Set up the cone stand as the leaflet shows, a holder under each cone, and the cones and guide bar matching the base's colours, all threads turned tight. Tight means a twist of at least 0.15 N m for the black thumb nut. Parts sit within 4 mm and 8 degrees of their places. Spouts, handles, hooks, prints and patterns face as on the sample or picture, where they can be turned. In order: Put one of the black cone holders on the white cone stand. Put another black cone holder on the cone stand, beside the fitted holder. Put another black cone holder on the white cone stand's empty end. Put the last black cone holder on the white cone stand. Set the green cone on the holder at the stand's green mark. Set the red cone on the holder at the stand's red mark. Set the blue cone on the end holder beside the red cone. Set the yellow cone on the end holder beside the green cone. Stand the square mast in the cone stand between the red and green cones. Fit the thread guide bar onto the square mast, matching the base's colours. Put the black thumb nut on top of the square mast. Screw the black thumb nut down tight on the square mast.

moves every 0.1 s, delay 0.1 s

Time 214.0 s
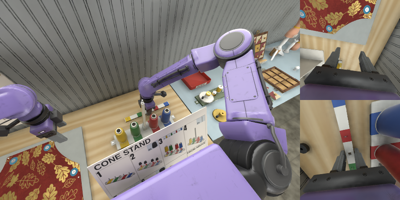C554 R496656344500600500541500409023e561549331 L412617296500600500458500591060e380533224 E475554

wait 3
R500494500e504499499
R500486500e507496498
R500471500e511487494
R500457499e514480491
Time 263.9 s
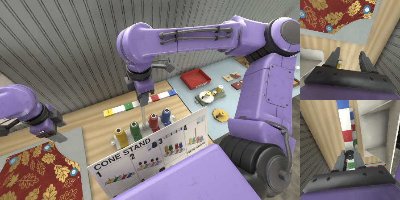C554 R492591316500600500523500403025e576537322 L412617296500600500458500591060e380533224 E475554

R500500500500565500500e500480487
R500500500500565500500
R500500500500566500500e499479485
R500500500500566500500
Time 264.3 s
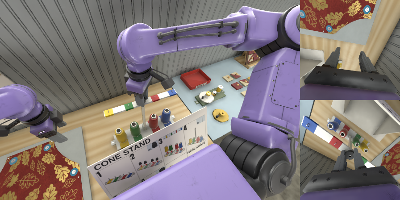C554 R492591316500600500448500414025e576529317 L412617296500600500458500591060e380533224 E475554

R500500500500566501500e498478483
R500500500500565501500
R499500500500565501500e495477479
R499500500500566500500
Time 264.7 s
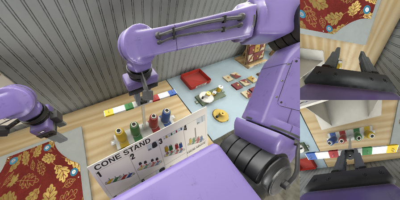C554 R493591316500600500403500475025e575521310 L412617296500600500458500591060e380533225 E475554

R499500500500566500500e492476476
R500500500500566500500
R500500500500565500500e491477473
R500500500501561500500
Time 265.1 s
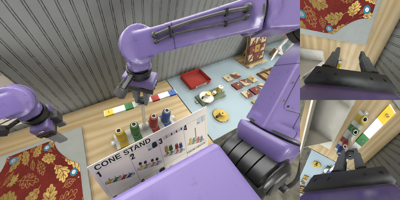C554 R492591316500600500413501550025e572513302 L412617296500600500458500591060e380533224 E475554

R500500500501553500500e489482475
R500500500501538500500
R500500501500521500500
hold
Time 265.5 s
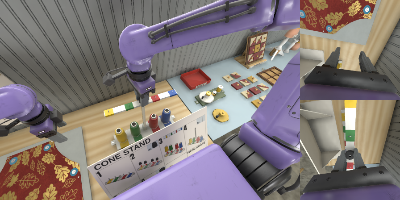C554 R492591316500600500455500589025e568508295 L412617296500600500458500591060e381533225 E475554

R500500501500502500500
hold
hold
R500500500501500500515
hold
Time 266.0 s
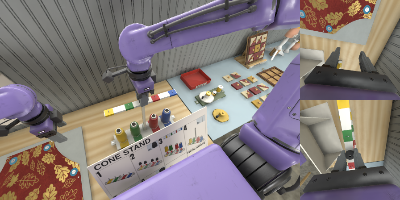C554 R492591316500600499458500591025e568507295 L412617296500600500458500591060e380533224 E475554

hold
hold
R500500500500493500500
R500500499500481500500
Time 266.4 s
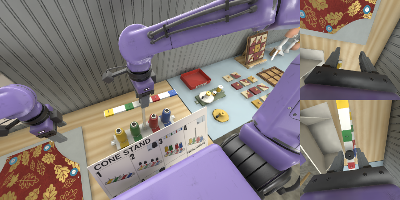C554 R492591316500600500457500590040e568507294 L412617296500600500458500591060e380533224 E475554

R500500500500465500500e509513519
R501500500500450500500
R501500500500441500500e513524530
R501500500500437500500
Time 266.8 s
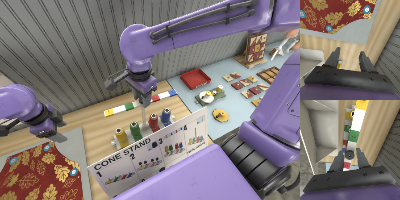C554 R492591316500600500425500566040e571511299 L412617296500600500458500591060e380533224 E475554

R500500500500436500500e510526529
R500500500500435500500
R500500500500435500500e506526525
R500500500500435500500
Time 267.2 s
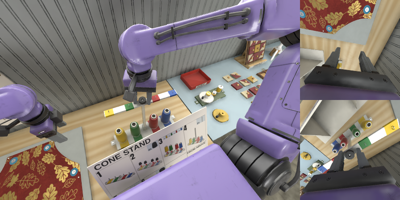C554 R492591316500600500401500486040e575521310 L412617296500600500458500591060e380533224 E475554

R500500500500435500500e503526521
R500500500500435500500
R500500500500435499500e501524518
R500500500500435499500
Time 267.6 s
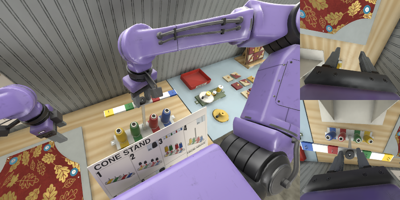C554 R492591316500600500438500422040e576529317 L412617296500600500458500591060e380533224 E475554

R500500500500435500500
R500500500500435500500e500523514
R500500500500440500500
R500500500500448500500
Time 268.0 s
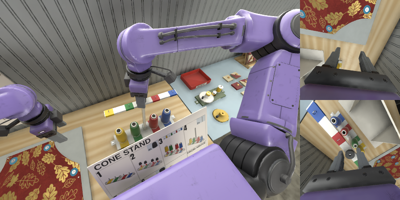C554 R492591316500600500509500400040e576537322 L412617296500600500458500591060e380533224 E475554

R500500500500462500500
R500500500500478500500
hold
hold
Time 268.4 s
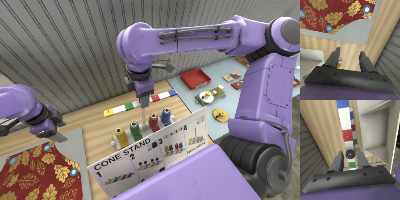C554 R492591316500600500541500409040e576539323 L412617296500600500458500591060e380533224 E475554

R500500500
R500500500500501500460
hold
hold
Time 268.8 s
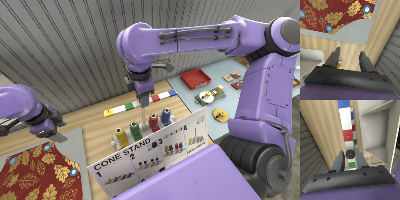C554 R492591316500600500542500409025e576539323 L412617296500600500458500591060e380533224 E475554

hold
R500500500500502500500
R500500500500511500500e500499500
R500500500500524500500
R500500500500539500500
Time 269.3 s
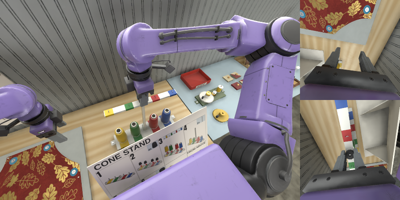C554 R492591316500600500536500407025e576539323 L412617296500600500458500591060e380533224 E475554

R500500500500549500500e501484491
R500500499500555500500
R500500499500558500500e500482489
R500500500500559500500
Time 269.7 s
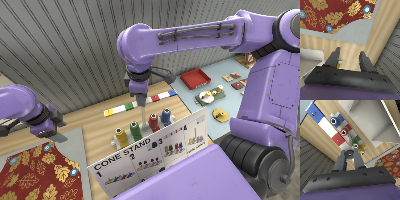C554 R492591316500600500472500404025e576533320 L412617296500600500458500591060e380533225 E475554

R500500500500558500500
R500500500500551500500e499483487
R500500500500544500500
R500500500500541501500
